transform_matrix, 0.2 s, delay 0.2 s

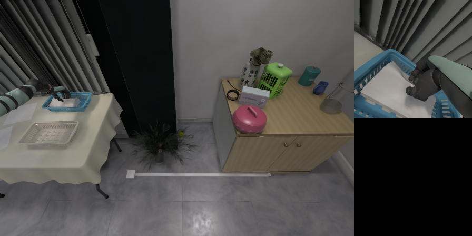R 727 -6 162, 2 0 -100, 100 -3 2, 15, tips 15 32 124, 22 62 125, 5 62 125, -12 60 122, -31 61 110. Base. Camera -116 -885 895, 67 5 -74, 4 -100 -3
matrix: 0.030 0.999 0.019 0.727 1.000 -0.030 -0.002 -0.006 -0.002 0.019 -1.000 0.162; gripper: 0.015; thumb: 0.015 0.032 0.124; index: 0.022 0.062 0.125; middle: 0.005 0.062 0.125; ring: -0.012 0.060 0.122; little: -0.031 0.061 0.110
base: 0.000 0.000 0.000

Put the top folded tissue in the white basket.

matrix: 0.030 0.999 0.019 0.728 1.000 -0.030 -0.002 -0.006 -0.002 0.020 -1.000 0.163; gripper: 0.011; thumb: 0.015 0.035 0.124; index: 0.022 0.061 0.125; middle: 0.005 0.059 0.125; ring: -0.011 0.058 0.122; little: -0.031 0.058 0.110
